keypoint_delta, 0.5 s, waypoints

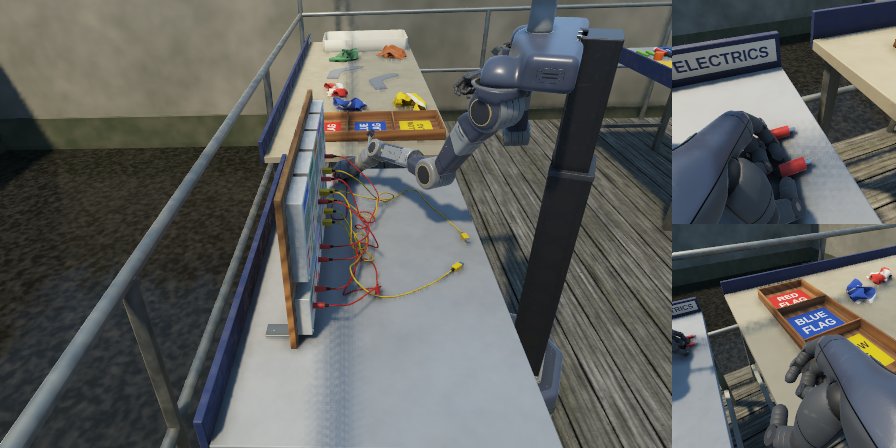R 470 565 1807, -46 79 -40, -69 -3 72, 15, tips 17 26 106, 17 68 108, 6 43 74, -10 40 66, -22 39 60. L 15 812 1657, -1 84 55, 100 3 -4, 11, tips 18 -29 106, 17 -66 108, 6 -43 74, -10 -40 66, -22 -39 59. Base. Camera 809, -2 53 85, 100 3 0

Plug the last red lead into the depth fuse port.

R499500500500500500501500500t500500501i500500500m500500500r500500500l501501499 L501503499493501500504501499t499496501i500505500m500500500r500500500l500500499 B500500500
